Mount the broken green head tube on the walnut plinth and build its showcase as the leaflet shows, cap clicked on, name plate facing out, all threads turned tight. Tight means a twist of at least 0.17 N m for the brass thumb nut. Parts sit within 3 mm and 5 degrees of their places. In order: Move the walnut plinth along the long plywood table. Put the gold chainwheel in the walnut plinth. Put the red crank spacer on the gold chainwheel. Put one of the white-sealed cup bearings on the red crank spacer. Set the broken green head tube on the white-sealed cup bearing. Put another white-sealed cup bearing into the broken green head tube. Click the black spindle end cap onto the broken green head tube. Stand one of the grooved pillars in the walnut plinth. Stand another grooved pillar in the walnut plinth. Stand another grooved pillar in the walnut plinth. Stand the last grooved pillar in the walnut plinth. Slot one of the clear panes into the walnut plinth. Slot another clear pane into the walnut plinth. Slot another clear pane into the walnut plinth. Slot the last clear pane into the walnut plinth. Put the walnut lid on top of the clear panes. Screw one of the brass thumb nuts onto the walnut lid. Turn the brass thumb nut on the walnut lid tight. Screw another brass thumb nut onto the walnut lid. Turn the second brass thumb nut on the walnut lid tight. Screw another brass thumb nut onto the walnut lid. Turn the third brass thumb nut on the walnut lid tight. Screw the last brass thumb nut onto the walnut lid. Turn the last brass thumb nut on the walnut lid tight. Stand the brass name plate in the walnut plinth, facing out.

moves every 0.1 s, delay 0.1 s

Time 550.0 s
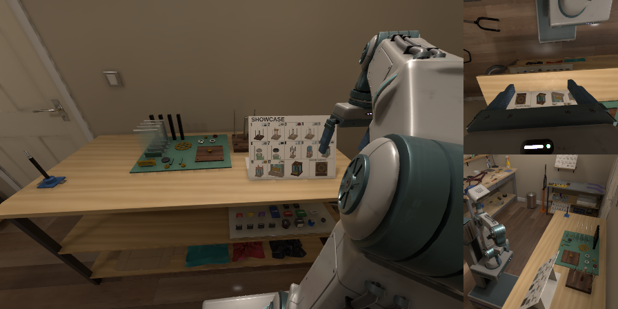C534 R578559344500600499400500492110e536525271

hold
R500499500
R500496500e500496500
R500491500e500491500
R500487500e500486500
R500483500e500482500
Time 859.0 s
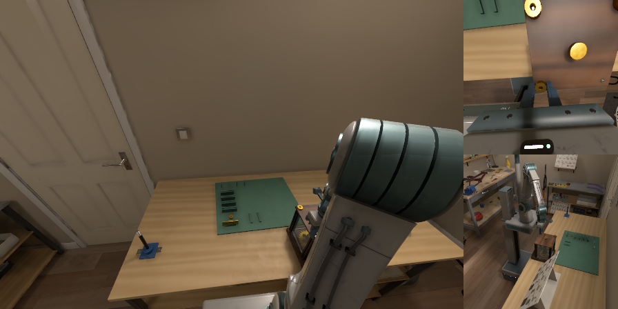C534 R581650333500600499599500490024e541527287

R500499500500547499500
R500499500500524500500
R500499500500507500500
hold
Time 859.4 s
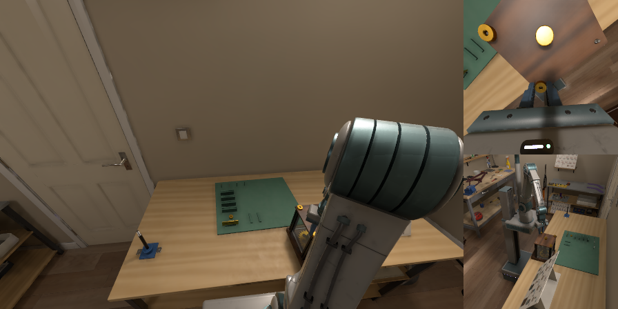C534 R581650333500600499586500449024e541527287

hold
R500499500500500500510
R500499500500500500507
hold
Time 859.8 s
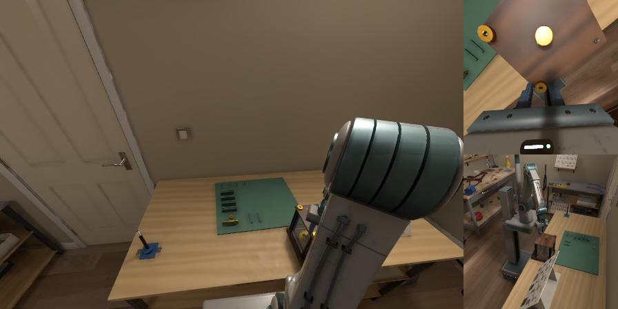C534 R581649333500600499586500449031e540527287

hold
R500500500500487500500
R500500500500464500500
R500500500500447500500
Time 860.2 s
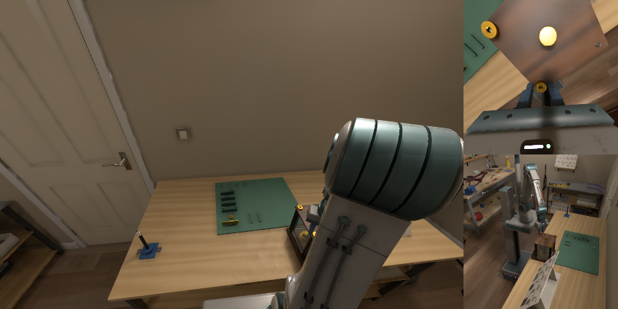C534 R581649333500600499595500470031e541527287

R500500500500442500500
R500500500500441500500
R500500500500441500500
R500500500500441501500
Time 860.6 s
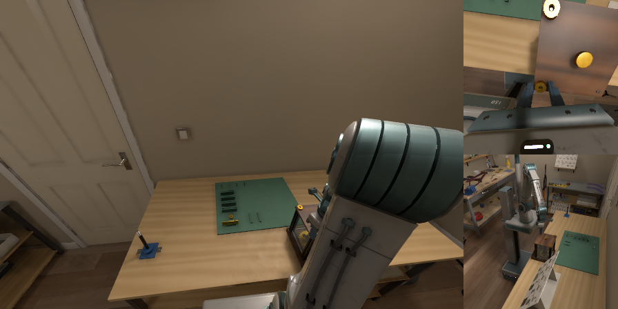C534 R581649333500600499586500551031e542527286

R500500500500441501500
R500500500500441500500
R500500500500441500500
R500500500500440500500
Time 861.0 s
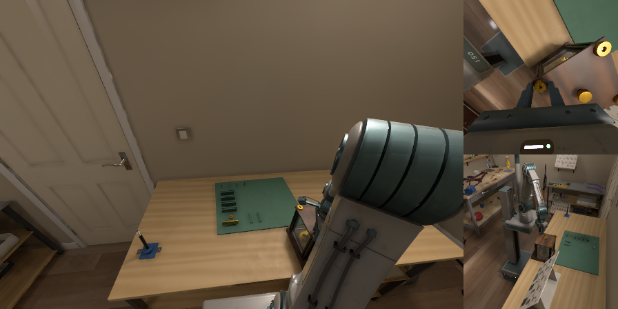C534 R581650333500600499518501598031e543527286

R501500500500440501500
R500500500500441501500e505500496
R500500500500441500500
R500500499500441500500
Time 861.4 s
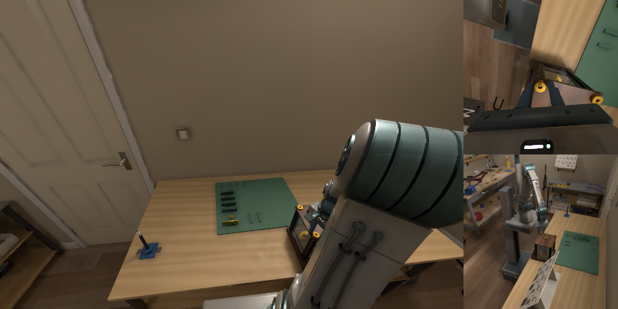C534 R581649333500600499438501578031e544527285

R499500500500441500500
R500500500500441500500
R500500500500441500500
R500500500500441501500
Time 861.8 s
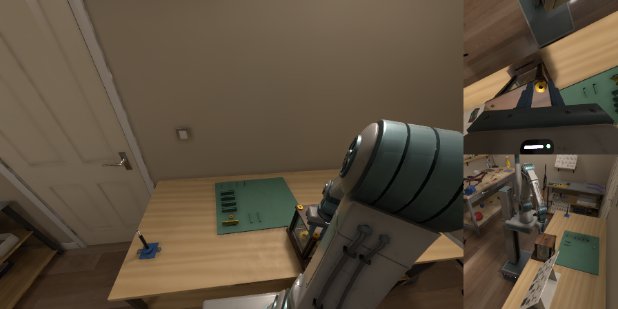C534 R581649333500600499400500505031e545527284

R500500500500441501500
R501500500500441500500
R500500500500440500500
R500500500500440500500
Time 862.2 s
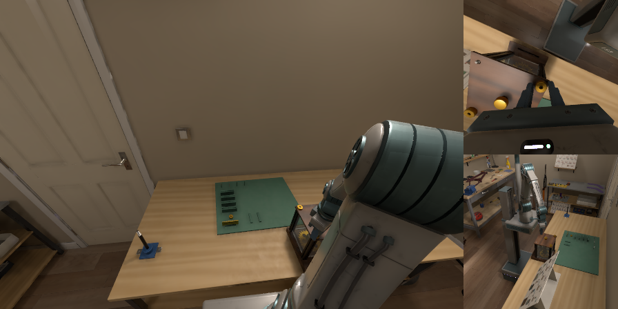C534 R581650333500600499431499428031e546527284

R500500500500441500500
R500500500500441500500
R500500500500441501500
R500500500500441501500
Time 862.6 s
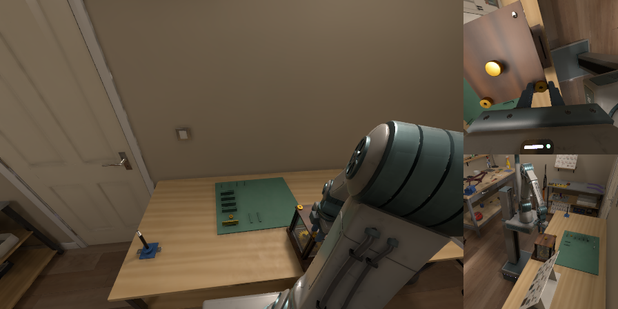C534 R581650333500600499509499400031e546527283

R500500500500441500500
R500500500501451500500
R500500500500469500500
R500500500500485500481
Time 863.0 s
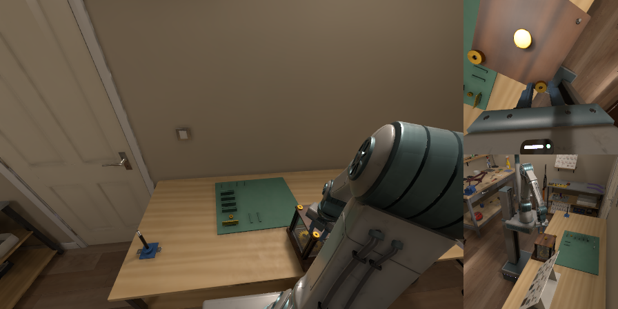C534 R581650333500600499569499428031e547527283

hold
hold
R500500500500500501500
R500500500500513500500
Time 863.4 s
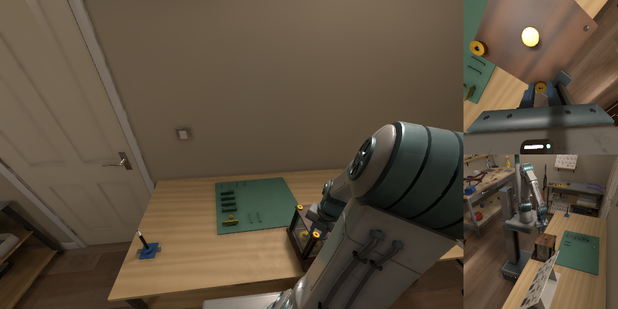C534 R581650333500600499573499431024e547527283

R500500500500536500500
R500500500500553500500
R500500500500559500500
R500500500500560500500
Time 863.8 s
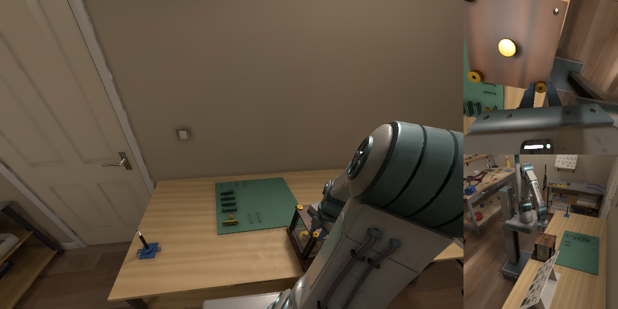C534 R581650333500600499516499401024e546527283

R499500500500561499500
R499500500500560499500
R500500501500560500500
R500500501500560500500
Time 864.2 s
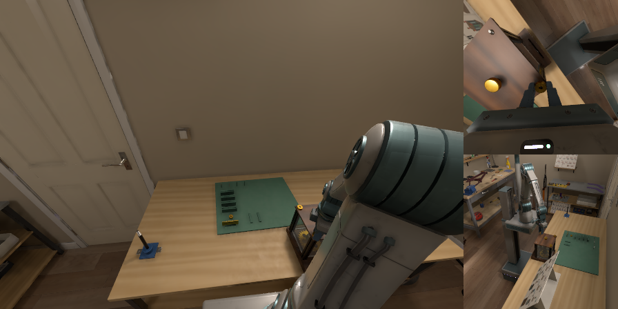C534 R581650333500600499435499424024e545527284

R500500501500560500500
R500500501500560500500
R500500501500561500500
R500500501500561500500
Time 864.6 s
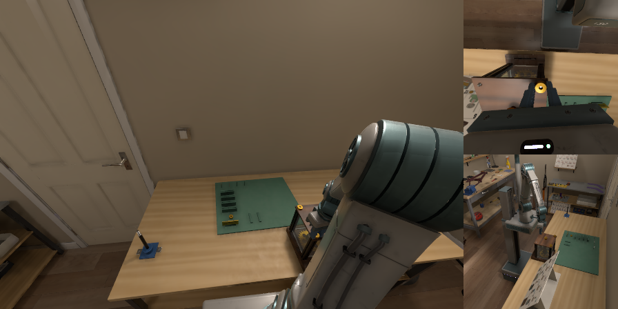C534 R581650333500600499400500500023e544527285

R500500501500560500500
R501499501500560499500
R501499501500560499500
R501499501500560499500
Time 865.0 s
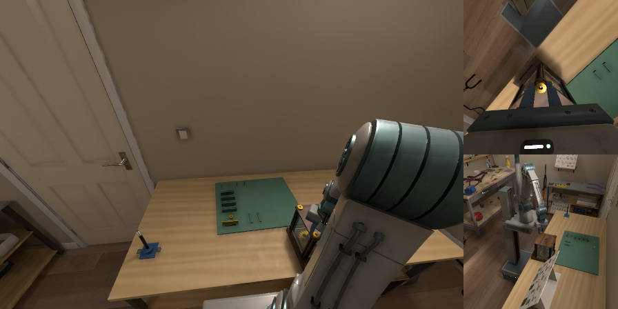C534 R581650333500600499435501576023e544527285

R501500501500560499500
R501500501500561499500
R501499501500561500500e501500500
R501499501500560500500
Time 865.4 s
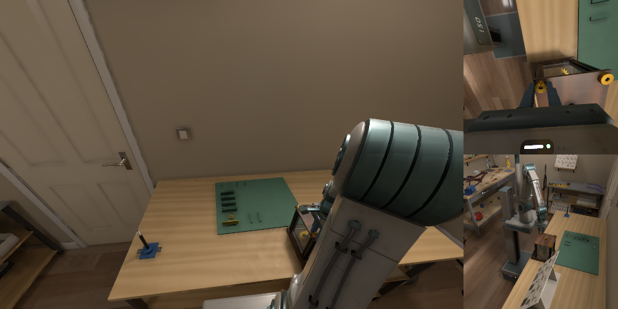C534 R581650333500600499517501599023e543527286

R501499500500560500500
R501499500499560499500
R501499500499561499500
R501499500500561499500
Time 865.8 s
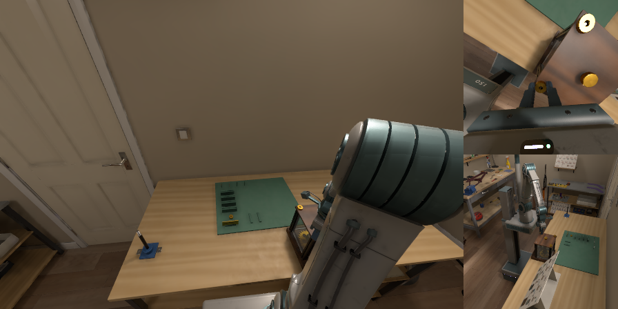C534 R581650333500600499586500551023e542527286

R501499500500560500500
R501499500500560500500
R500499500500560499500
R500499500500547499500
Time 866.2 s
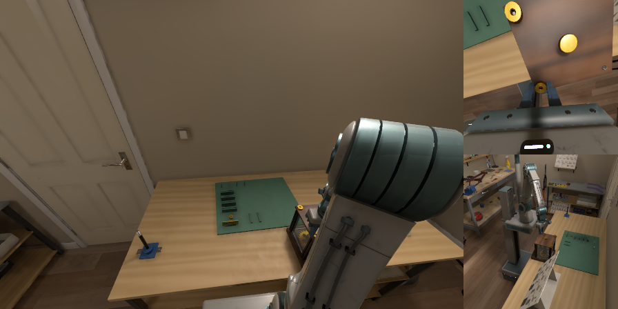C534 R581650333500600499595500468023e541527287

R500499500500524500500
R500499500500507500500
hold
hold
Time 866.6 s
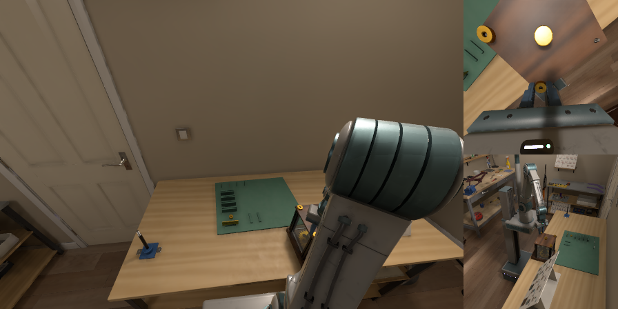C534 R581650333500600499585500448023e541528287

R500499500500500500510
R500499500500500500508
hold
hold
R500501500500487500500
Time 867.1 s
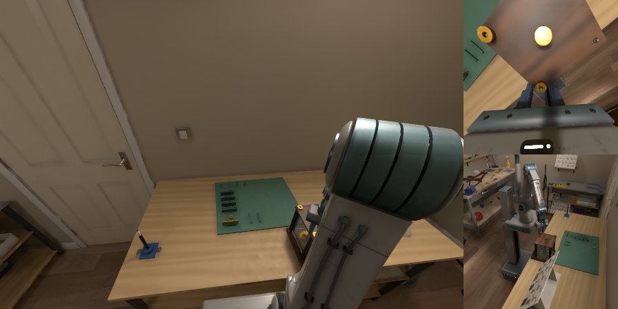C534 R581650333500600499585500448031e541527287

R500500500500465500500
R500500499500449500500
R500500500500443500500
R500500500500442500500
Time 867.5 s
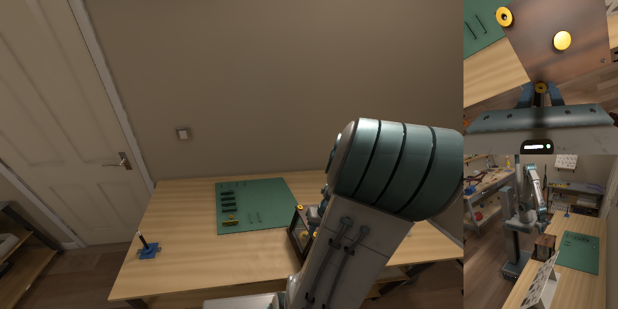C534 R581650333500600499600500498031e541527287

R500500500500441500500
R500500500500441501500
R500500500500442501500
R500500500500442500500
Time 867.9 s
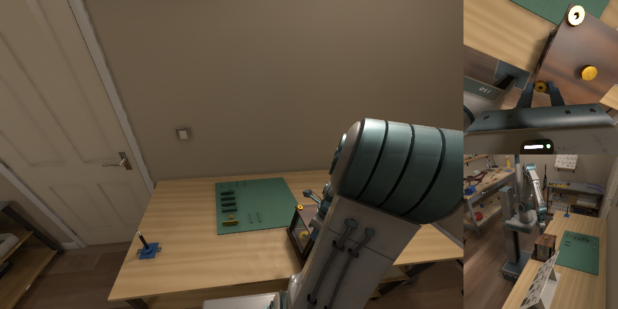C534 R581650333500600499568501573031e543527286

R500500500500442500500
R500500499500452500500
R500500500500469500500
R500500500500485500481
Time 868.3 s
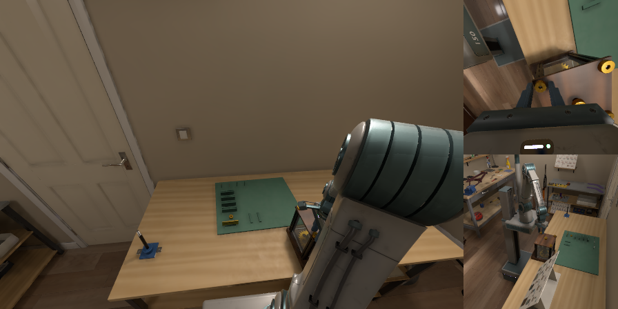C534 R581650333500600499501501600031e543527286

R500500500500495500500
R500500500500499500500
hold
R500500500500513500500
